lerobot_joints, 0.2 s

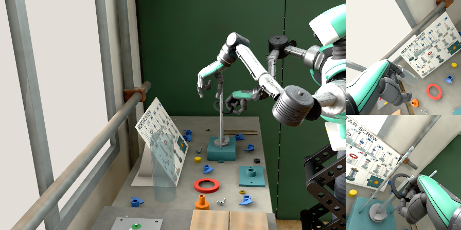R joints 114 41 -121 134 28 -96 119, 478 -135 217, 42 -15 -89, 85 -29 45, 0, tips 18 35 106, 19 56 108, 6 44 66, -10 42 59, -21 40 54. L joints 98 55 -61 110 -110 94 -131, 520 203 394, 0 0 -100, -100 0 0, 27, tips 15 -18 124, 15 -76 125, 6 -43 74, -10 -40 66, -21 -39 60. Torso joints 241. Base. Camera 284 1599 795, 25 -91 -32, -97 -25 -5
{"right_j1.pos": 114.2, "right_j2.pos": 40.9, "right_j3.pos": -120.7, "right_j4.pos": 134.4, "right_j5.pos": 27.6, "right_j6.pos": -96.2, "right_j7.pos": 119.0, "right_grip.pos": 0, "right_thumb_x.pos": 17.6, "right_thumb_y.pos": 35.0, "right_thumb_z.pos": 106.4, "right_index_x.pos": 18.6, "right_index_y.pos": 55.9, "right_index_z.pos": 108.2, "right_middle_x.pos": 6.2, "right_middle_y.pos": 44.1, "right_middle_z.pos": 66.3, "right_ring_x.pos": -9.9, "right_ring_y.pos": 41.6, "right_ring_z.pos": 59.1, "right_little_x.pos": -21.5, "right_little_y.pos": 40.0, "right_little_z.pos": 53.7, "left_j1.pos": 97.8, "left_j2.pos": 55.2, "left_j3.pos": -61.4, "left_j4.pos": 109.8, "left_j5.pos": -109.8, "left_j6.pos": 94.2, "left_j7.pos": -131.1, "left_grip.pos": 28, "left_thumb_x.pos": 14.6, "left_thumb_y.pos": -17.6, "left_thumb_z.pos": 124.3, "left_index_x.pos": 15.1, "left_index_y.pos": -76.4, "left_index_z.pos": 125.2, "left_middle_x.pos": 6.5, "left_middle_y.pos": -43.4, "left_middle_z.pos": 74.5, "left_ring_x.pos": -10.1, "left_ring_y.pos": -40.1, "left_ring_z.pos": 66.1, "left_little_x.pos": -21.4, "left_little_y.pos": -39.1, "left_little_z.pos": 59.6, "t1.pos": 240.7, "forward.pos": 0.0, "left.pos": 0.0, "turn_left.pos": 0.0}

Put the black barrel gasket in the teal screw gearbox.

{"right_j1.pos": 109.2, "right_j2.pos": 38.7, "right_j3.pos": -124.2, "right_j4.pos": 131.8, "right_j5.pos": 21.7, "right_j6.pos": -95.8, "right_j7.pos": 122.8, "right_grip.pos": 0, "right_thumb_x.pos": 18.2, "right_thumb_y.pos": 37.7, "right_thumb_z.pos": 105.4, "right_index_x.pos": 19.3, "right_index_y.pos": 52.0, "right_index_z.pos": 106.1, "right_middle_x.pos": 6.2, "right_middle_y.pos": 44.3, "right_middle_z.pos": 66.5, "right_ring_x.pos": -10.0, "right_ring_y.pos": 41.8, "right_ring_z.pos": 58.8, "right_little_x.pos": -21.1, "right_little_y.pos": 40.0, "right_little_z.pos": 53.7, "left_j1.pos": 97.8, "left_j2.pos": 55.2, "left_j3.pos": -61.4, "left_j4.pos": 109.9, "left_j5.pos": -109.7, "left_j6.pos": 94.1, "left_j7.pos": -131.1, "left_grip.pos": 29, "left_thumb_x.pos": 14.5, "left_thumb_y.pos": -16.9, "left_thumb_z.pos": 124.5, "left_index_x.pos": 14.8, "left_index_y.pos": -75.9, "left_index_z.pos": 125.3, "left_middle_x.pos": 6.5, "left_middle_y.pos": -43.4, "left_middle_z.pos": 74.6, "left_ring_x.pos": -10.1, "left_ring_y.pos": -40.1, "left_ring_z.pos": 66.5, "left_little_x.pos": -21.1, "left_little_y.pos": -38.9, "left_little_z.pos": 60.1, "t1.pos": 241.8, "forward.pos": 0.0, "left.pos": 0.0, "turn_left.pos": 0.0}
